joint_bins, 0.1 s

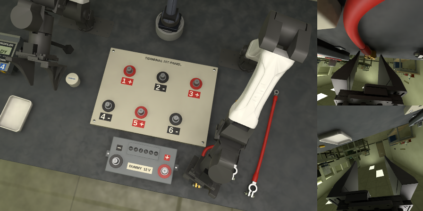R joints -5 -43 155 2 82 2, 353 -298 943, 91 7 -41, -3 99 10, 75. L joints 8 17 120 1 82 -9, 494 221 834, 64 -23 -73, 34 94 0, 54. Camera 548 102 1726, -27 -7 -96, -26 96 1

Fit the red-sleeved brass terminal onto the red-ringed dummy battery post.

128 128 128 128 128 128 255 128 128 128 128 128 128 57
